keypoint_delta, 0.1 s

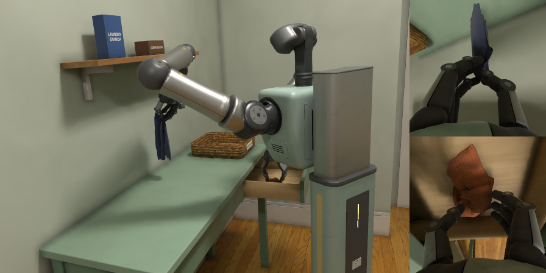R 284 621 1545, 0 100 0, 92 0 -39, 50, tips 0 -34 145, 23 33 147, 0 33 147, -23 33 147. L -203 260 1461, -40 82 41, -78 -6 -63, 0, tips 0 4 142, 23 1 143, 0 -12 148, -23 0 144. Base. Camera 1362, -2 24 97, 100 8 0

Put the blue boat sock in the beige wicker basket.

R499463506495500502506500497t500497500i500503500m500503500r500503500 L500500500500499500500499500t500492496i500500500m500514495r500500499 B500500500
